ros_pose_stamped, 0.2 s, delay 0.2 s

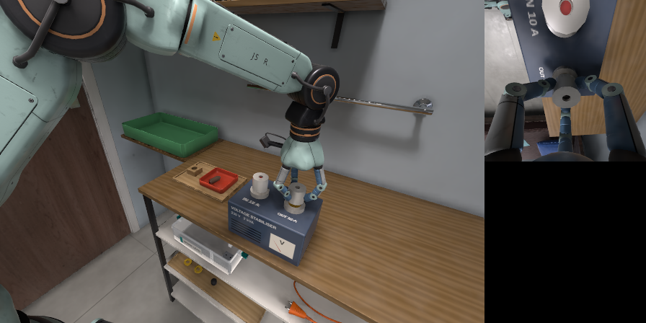R 368 -441 162, 4 -4 -100, 68 -73 6, 35, tips 0 -24 145, 23 13 146, -22 14 146. Base. Camera -73 -426 486, 83 23 -50, 28 -96 2
pose: {position: {x: 0.3677, y: -0.4413, z: 0.1623}, orientation: {x: 0.929, y: 0.368, z: 0.011, w: 0.026}}
gripper: {position: 0.0348}
thumb: {thumb_x: 0.0000, thumb_y: -0.0244, thumb_z: 0.1449}
index: {index_x: 0.0228, index_y: 0.0127, index_z: 0.1458}
middle: {middle_x: -0.0218, middle_y: 0.0136, middle_z: 0.1458}
base: {forward: 0.0000, left: 0.0000, turn_left: 0.000}

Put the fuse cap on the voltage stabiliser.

pose: {position: {x: 0.3685, y: -0.4429, z: 0.1610}, orientation: {x: 0.997, y: -0.065, z: 0.026, w: 0.018}}
gripper: {position: 0.0202}
thumb: {thumb_x: 0.0000, thumb_y: -0.0116, thumb_z: 0.1397}
index: {index_x: 0.0037, index_y: 0.0041, index_z: 0.1371}
middle: {middle_x: -0.0044, middle_y: 0.0001, middle_z: 0.1359}
base: {forward: 0.0000, left: -0.0001, turn_left: 0.000}
